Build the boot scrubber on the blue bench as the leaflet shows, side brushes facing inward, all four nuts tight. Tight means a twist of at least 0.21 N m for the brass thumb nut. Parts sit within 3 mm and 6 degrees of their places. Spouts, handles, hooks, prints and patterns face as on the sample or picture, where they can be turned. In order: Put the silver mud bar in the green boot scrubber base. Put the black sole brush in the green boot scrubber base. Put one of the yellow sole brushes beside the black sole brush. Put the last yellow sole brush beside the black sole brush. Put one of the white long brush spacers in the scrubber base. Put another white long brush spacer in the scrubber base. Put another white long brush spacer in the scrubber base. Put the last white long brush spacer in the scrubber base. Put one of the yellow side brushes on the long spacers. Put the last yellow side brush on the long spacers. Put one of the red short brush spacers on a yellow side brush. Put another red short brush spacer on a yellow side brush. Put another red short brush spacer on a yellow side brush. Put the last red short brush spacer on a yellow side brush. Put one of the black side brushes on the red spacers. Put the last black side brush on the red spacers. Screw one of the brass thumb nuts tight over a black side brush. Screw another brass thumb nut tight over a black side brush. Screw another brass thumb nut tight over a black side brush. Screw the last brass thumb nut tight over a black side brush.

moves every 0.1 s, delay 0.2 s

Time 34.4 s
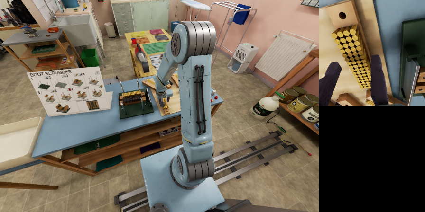C552 R504651381500600501405500470048e522535334 E481552

R499521502500501500500
R500521501
R501517500
R501513500
R502506500
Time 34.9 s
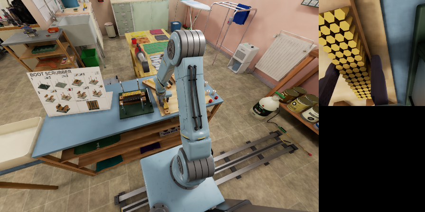C552 R503661387500600501404500471048e521542343 E481552

R502502501
hold
R501500500
R501500500500500500460
R500500500500500500460
R500500500500500500460
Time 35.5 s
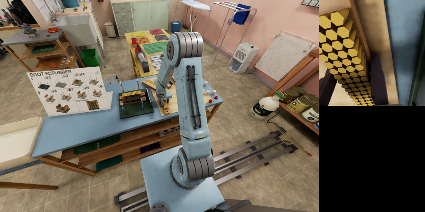C552 R504664387500600501404500471048e521544345 E481552

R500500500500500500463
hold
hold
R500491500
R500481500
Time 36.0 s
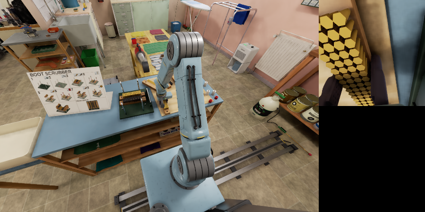C552 R504664387500600501404500471036e521544346 E481552

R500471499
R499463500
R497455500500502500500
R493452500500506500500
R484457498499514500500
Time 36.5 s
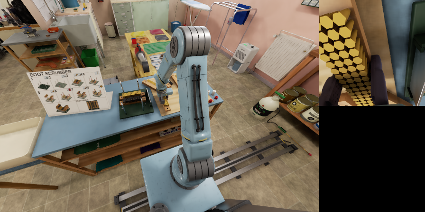C552 R504652387500600501404500471037e523538338 E481552

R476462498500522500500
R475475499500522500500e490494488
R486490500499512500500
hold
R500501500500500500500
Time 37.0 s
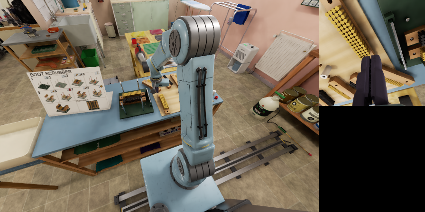C552 R495630386500600502400500499000e520530326 E481552

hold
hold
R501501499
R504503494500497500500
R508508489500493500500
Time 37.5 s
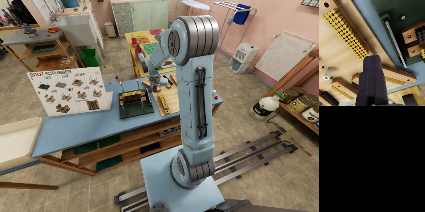C552 R494630386500600501400500502000e520530326 E481552

R512520483500489500500
R514531479500487500540
R515536478500487500540
R514533479500488500540
R512526483500490500540
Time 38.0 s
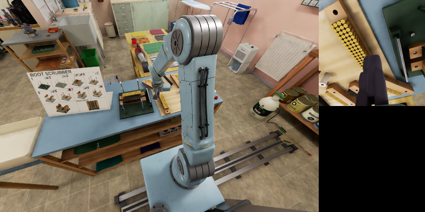C552 R499639379500600501401500487000e522530326 E481552

R508518488500493500530
R504509494500496500500
hold
hold
hold
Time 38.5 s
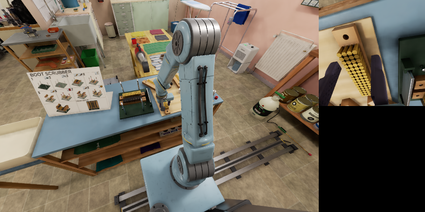C552 R504652371500600501404500471048e523532330 E481552

hold
hold
R500500501
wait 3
R500499510
R500499522
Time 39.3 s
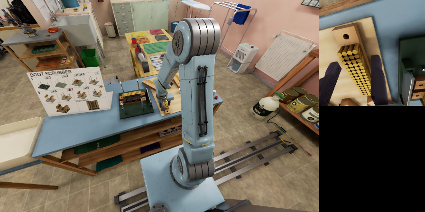C552 R504651371500600501404500471048e523532330 E481552

R499501533
R498503536
R499511526
R500519510
R500522503
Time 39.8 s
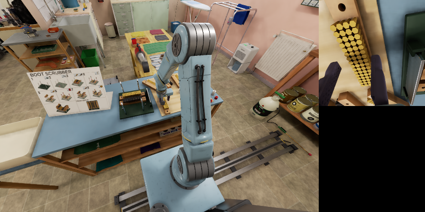C552 R504652384500600501404500471048e523537337 E481552

R500521501
R501517500
R501512500
R501506500
R502502500
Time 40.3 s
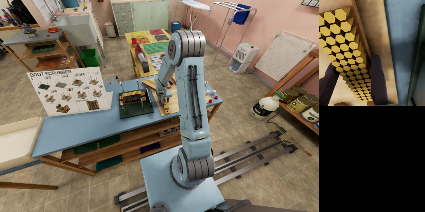C552 R504662387500600501404500471048e521543345 E481552

R502500500
hold
R500500500500500500460
R500500500500500500460
R500500500500500500460
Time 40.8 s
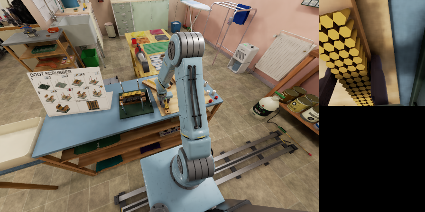C552 R505664387500600501404500471048e522544346 E481552

R500500500500500500463
hold
hold
R500491500
R500482500
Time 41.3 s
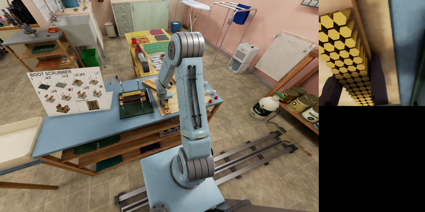C552 R505664387500600501404500471036e522544346 E481552

R500471500
R499462500500501500500
R498454500500503499500
R494453499500506499500
R484455499500513500500
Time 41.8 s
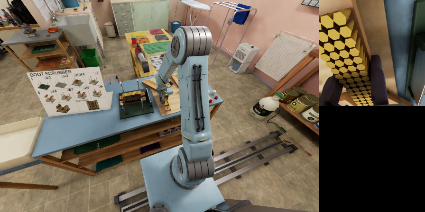C552 R505652387500600501404500471036e524538338 E481552

R476461498500521501500
R470473499500527500500
R468482498500529500500
R467486498500529500500
R468486498500529500500
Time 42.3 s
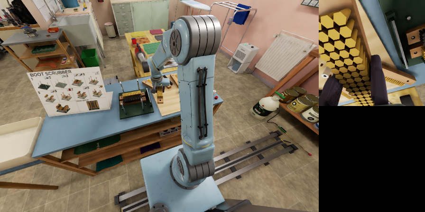C552 R495630386500600502400500502036e520530325 E481552

R466486498500530501500
R467486498500529501500
R468486498500529500500
R467486498500530500500
R467487498500529500500e485504499
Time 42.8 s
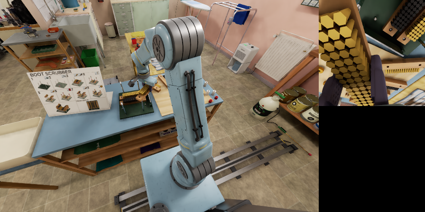C552 R479623385500600502414499550036e510530322 E481552

R469490499500529501500e485505500
R470502499500529501500
R470515498500526500500
R480532499500517500500
R491545500500508500500
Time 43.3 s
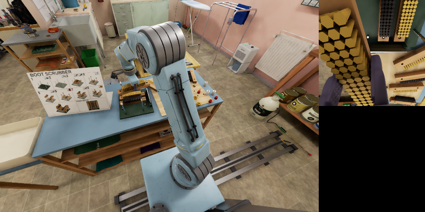C552 R459617384500600501459499591036e499534321 E481552

R498550500500503500500
R500551500
R501548500
R501545500
R500534500
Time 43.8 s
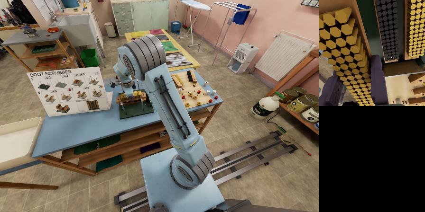C552 R453640384500600501475499597036e489543328 E481552

R500521500
R500509500
hold
R500500499
hold
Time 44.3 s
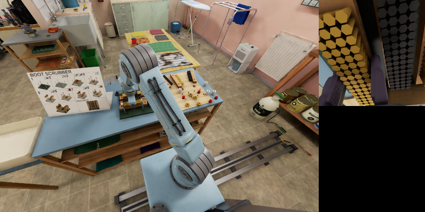C552 R453657384500600501475499597036e485550333 E481552

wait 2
R500500500
R500502500500499500500
R500504500
R500506500
R500507500
